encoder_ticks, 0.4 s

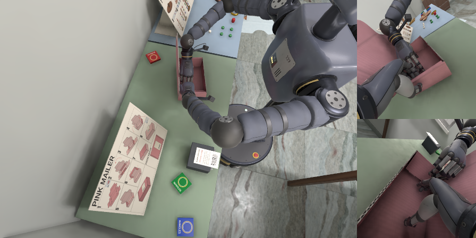R joints 42 53 -65 98 94 -55 -62, 443 -176 15, 2 3 -100, 1 100 3, 95, tips 16 -11 122, 21 106 124, 5 92 125, -13 107 122, -28 104 103. L joints 95 15 -134 93 -2 12 84, 452 -55 60, 0 -18 -98, 2 98 -18, 21, tips 16 -33 122, 21 -69 125, 4 -70 124, -12 -68 122, -27 -70 109. Torso joints 688. Base. Camera 546 470 973, -3 -38 -92, -100 6 1
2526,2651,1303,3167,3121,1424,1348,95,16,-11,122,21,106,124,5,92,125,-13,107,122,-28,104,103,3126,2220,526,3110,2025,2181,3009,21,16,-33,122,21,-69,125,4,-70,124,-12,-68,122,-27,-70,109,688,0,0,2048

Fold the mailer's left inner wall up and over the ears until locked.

2523,2642,1292,3145,3107,1420,1348,92,18,-8,123,21,106,124,4,93,127,-13,107,122,-28,105,102,3127,2212,522,3101,2027,2184,3013,2,17,-43,119,21,-58,123,4,-64,123,-12,-63,122,-28,-65,109,688,0,0,2048
